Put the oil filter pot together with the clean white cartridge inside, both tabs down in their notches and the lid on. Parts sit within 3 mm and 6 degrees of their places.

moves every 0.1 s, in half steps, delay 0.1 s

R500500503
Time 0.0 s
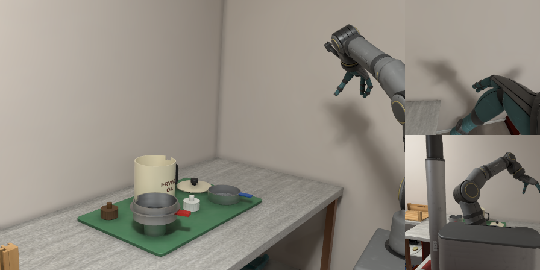C513 R618544601486590540595502530081t513490603i518589604m503590605e625538506

R500494503
R500482503e500482500
R498464501e500464500
R498446501e501450502
R500438503e501446504
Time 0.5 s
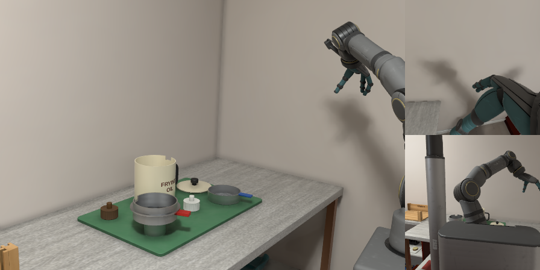C513 R618541601486590540595502530081t513490603i518589604m503590605e625536507

R501442502e501446504
R501448502e501448502
R500450503e500450500
R500458503e499452496
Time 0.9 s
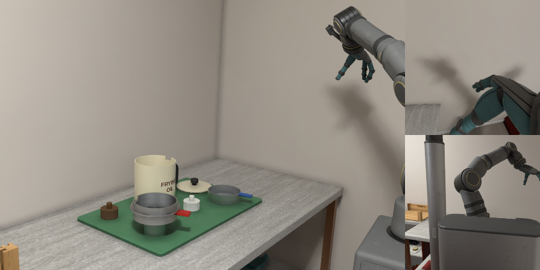C513 R618531601486590540595502530081t513490603i518589604m503590605e625526507

R500474503e497464492
hold
hold
hold
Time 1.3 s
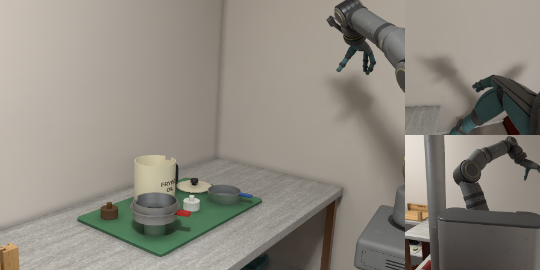C513 R618526601486590540595502530081t513490603i518589604m503590605e625520506

hold
B503504500
B508512500
B514523500
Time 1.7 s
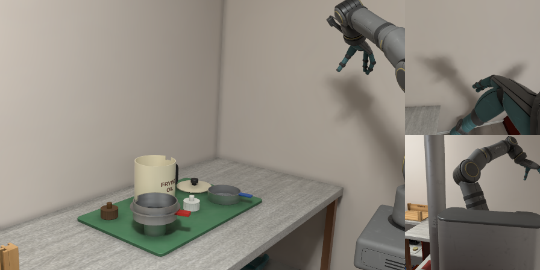C513 R618526601485590540595502530081t513490603i518589604m503590605e624520506

B520533500
B526541500
B530547500
B533551500
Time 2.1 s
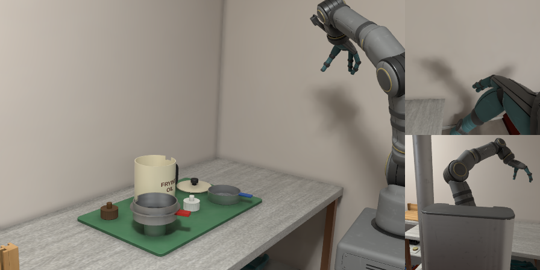C513 R602526593485590540595502531081t513490603i518589604m503590605e611520499

B535554500
B536556500
B535555500
B532551500
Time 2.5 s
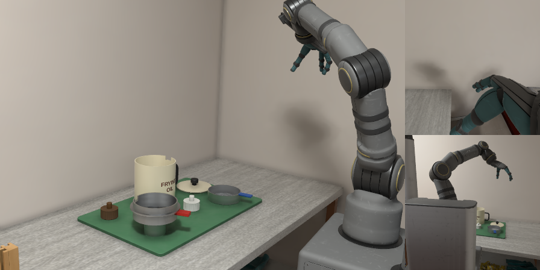C513 R576526581486590540595502531081t513490603i518589604m503590605e586520488

B528545500
B524538500
B519529500
B513520500
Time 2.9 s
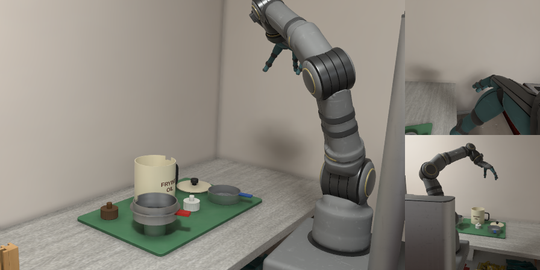C513 R556526571486590540595501531081t513490603i518589604m503590605e565520478

B506510500
hold
hold
hold
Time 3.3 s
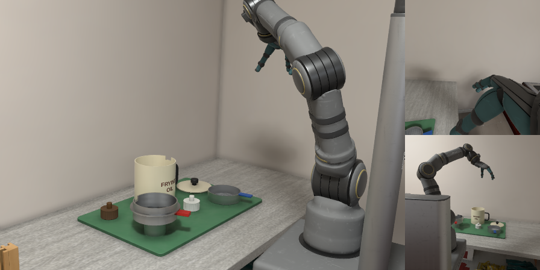C513 R552526570486590540595502530081t513490603i518589604m503590605e559520475

hold
hold
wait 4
R498498501500498503500
R497498502499494506500e516494501
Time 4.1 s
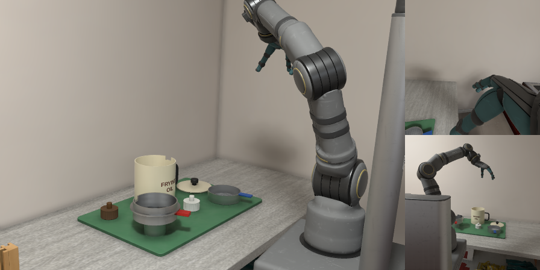C513 R552525570486590540595502531081t513490603i518589604m503590605e559520475

R495498504499492508500
R495498504497490510500e532490503
R494500505497490512500e536488505
R490504507495488514500e542486509
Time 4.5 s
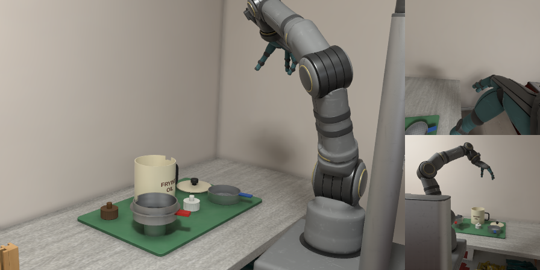C513 R551525570479590539593507535081t513490603i518589604m503590605e562519475

R488508511494486515500e541486514
R484514515491484514500e543488520
R478520517491482514500e543488527
R472528519488482514500e542488533
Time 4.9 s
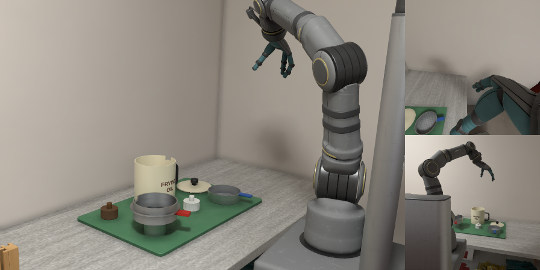C513 R549527571468589533589516543081t513490603i518589604m503590605e569516477

R464536522484480512500e539488541
R455546524483480510500e532490549
R445556524480478507500e524494555
R436566521481478504500e512496559
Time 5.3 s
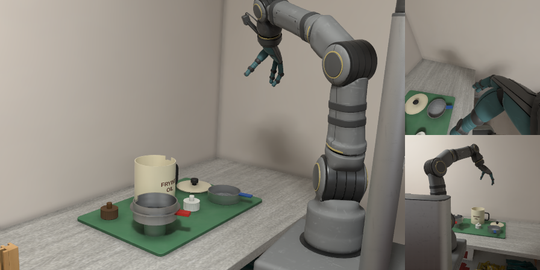C513 R542533574458589520582527551081t513490603i518589604m503590605e576514484

R425576517478478501500e500500560
R416586508479478496500
R407594500480476490500
R403598491482476486500e461508555
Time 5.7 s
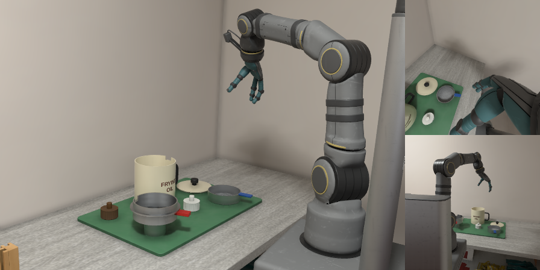C513 R529547576457590503575534558081t513490603i518589604m503590605e577514495

R399602479484474482500e449512546
R396606465488474477500e434516532
R397606453492472473500e427520520
R401600442497472472500e421522505
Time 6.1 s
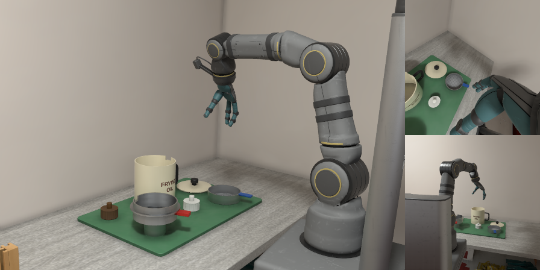C513 R512565571469594488569531565081t513490603i518589604m503590605e569516503

R408594434503472470500e420524490
R413586428508472471500e421526475
R421578425513470470500e423530461
R425568421517470472500e427530447
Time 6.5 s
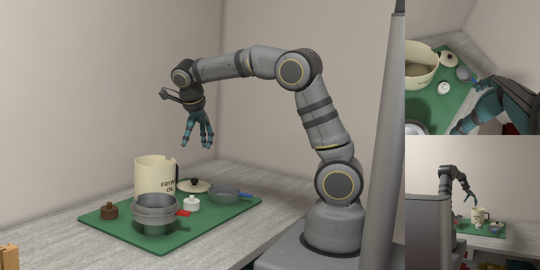C513 R496582560489598486562518577081t513490603i518589604m503590605e555520503

R431556419521470474500e436532435
R439544419526470478500e447532427
R446532418528470481500e458532421
R450522420530470483500e467532417
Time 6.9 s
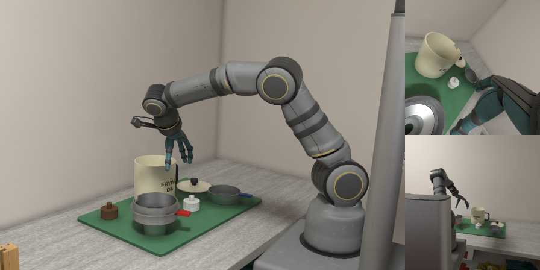C513 R485592546506600499548498588081t513490603i518589604m503590605e543526493

R453512421530470487500e477530417
R457504423530472490500e487530417
R462498426528474494500e495528421
R467492430528476497500e502526426
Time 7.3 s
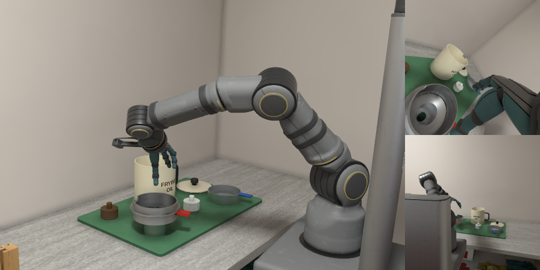C513 R477594533512597519531478593081t513490603i518589604m503590605e538531478

R472488436524478499500e508524434
R475486441523478500500e511522442
R479486448518482501500e513518450
R483486455516484501500e512516456
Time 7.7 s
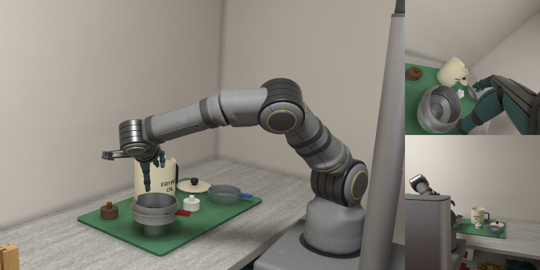C513 R472592522509593535518464592081t513490603i518589604m503590605e539535466

R488488464513488500500
R492490473510490500500
R495494484
R497496492503498500500
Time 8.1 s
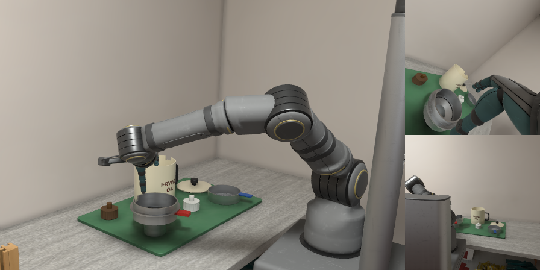C513 R470590515506590543511457590081t513490603i518589604m503590605e541538460

R499498498501500502500
hold
hold
hold
hold
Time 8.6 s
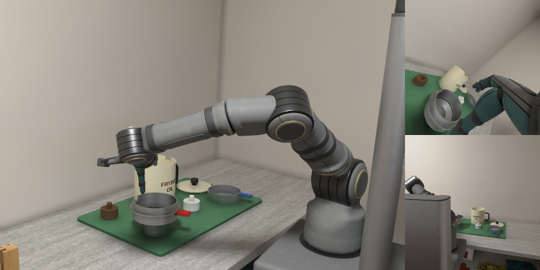C513 R469589515505590544511456589081t513490603i518589604m503590605e541538459

R501500504
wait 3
R500506507t500501501i500499501m500498500
R500514513500502500500t500507501i500493501m500493500
R498520517500504500500t500511501i500488501m500488500
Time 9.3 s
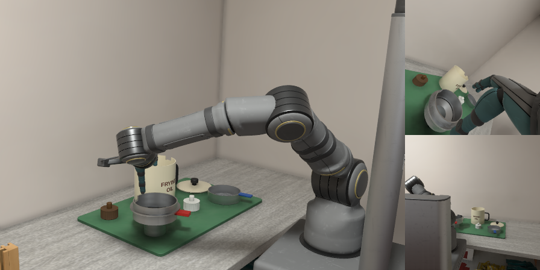C513 R469590515505590544511456589081t513491604i518587605m503588605e541538459

R498520517500506500500t500514501i500490500m500488500
R496522515t500512500i500494499m500488500
R498522514500506500500t500511500i500493499m500488500
R497522512t500512500i500490500m500488500
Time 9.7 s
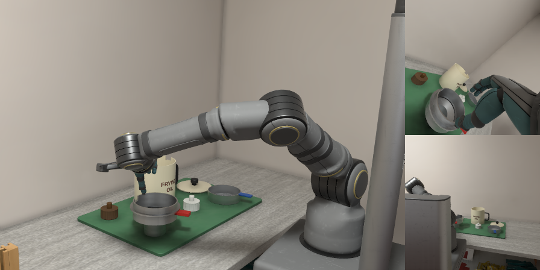C513 R469594518507590544514456589056t513506605i518575606m503573605e539540459

R498522511500506500500t500512500i500489500m500488500
R498522511500506500500t500504500i500490500m500495500
R498524511500506500500t500503500i500495500m500496500
R498524511500506500500t500503499i500497499
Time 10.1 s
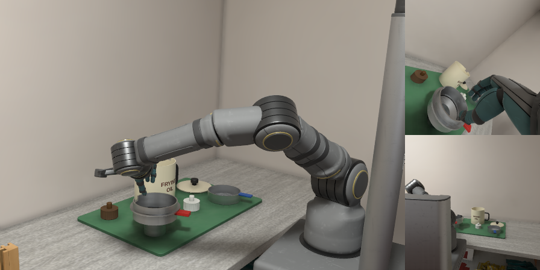C513 R468598519508590543517456588033t513516605i518562606m503562605e536543460

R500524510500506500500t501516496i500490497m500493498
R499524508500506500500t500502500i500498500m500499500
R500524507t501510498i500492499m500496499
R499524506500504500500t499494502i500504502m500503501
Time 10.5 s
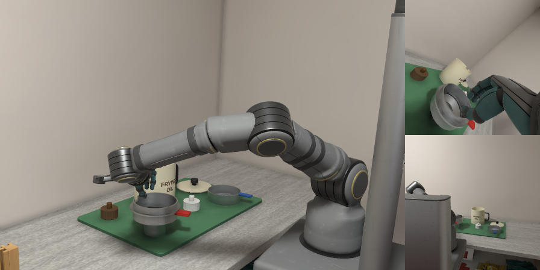C513 R468602521510590543520456587020t513524603i518557605m503558605e533546460

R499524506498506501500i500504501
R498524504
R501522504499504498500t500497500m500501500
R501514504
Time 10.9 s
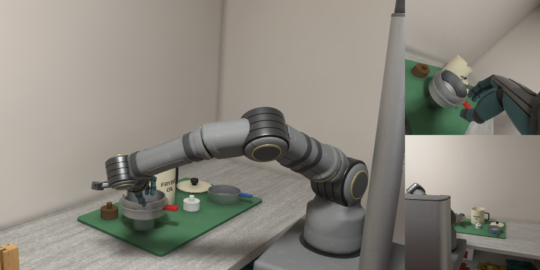C513 R468607521511590543523456587027t512520605i518559606m503560605e531549461

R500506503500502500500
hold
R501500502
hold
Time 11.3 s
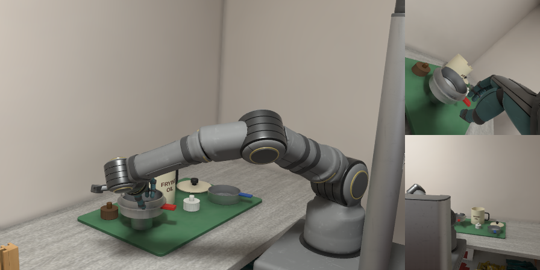C513 R468608522512590543524456587028t512519604i518560606m503560605e530550461

hold
R491502514500494500500
R481504532500490500500
R469510551500482500500
R461516562500478500500
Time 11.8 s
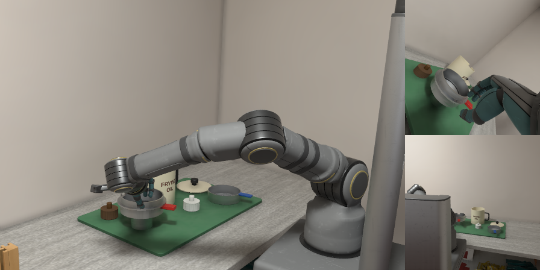C513 R466609524510590543520456587028t512519604i518560606m503560605e530550462

R469528551500480500500
R481536534498488501500t500503500i500496500m500497500
R492538516i500497500m500499500
R496532508t501507499i500495499m500498500
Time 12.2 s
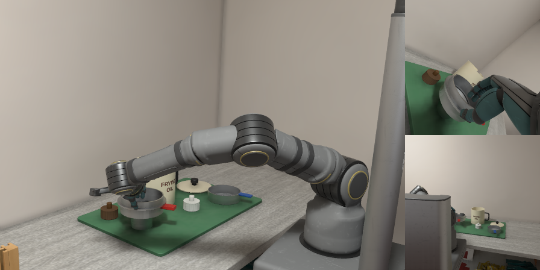C513 R461614532506590543511456589025t513520604i518558606m503558605e527553465

R500522503500498500500t500501500i500498500
Rt500503499i500496499m500498499
Rt500499500i500500501m500498500
Rt500501500i500498500m500499500
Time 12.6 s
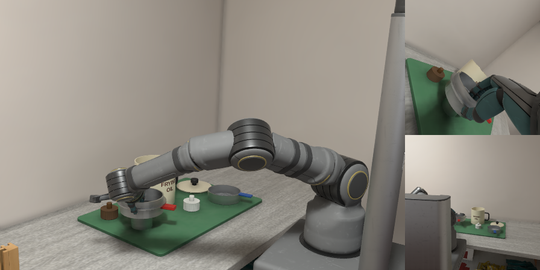C513 R460618533506590543510456589019t513524604i518554605m504557605e526555465

Rt500505499i500496499m500498500
Rt500502501i500495500m500496501
Rt500502501i500495500m500496500
Rt500497501i500500501m500495500
Ri500501500m500494500
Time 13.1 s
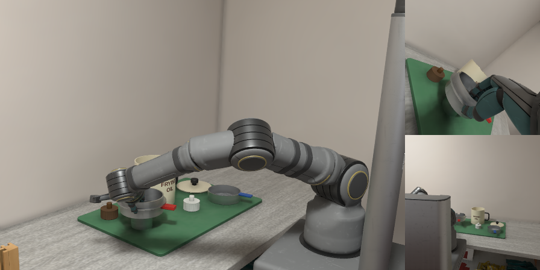C513 R460618533505590543510456589013t513526604i518551606m504553606e526555465

hold
Rt500505499i500496499m500500499
Rt501511498i500492498m500500499
Rt500509498i500494498
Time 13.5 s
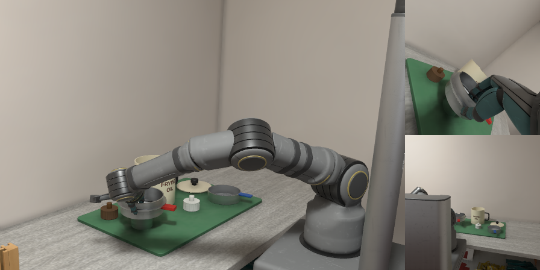C513 R460618533505590543510456589013t513524605i518550606m504549606e526555465

Rt500506499m500498499
Rt500506498i499495498m500497498
Rt501508498i499494498m500496498
hold
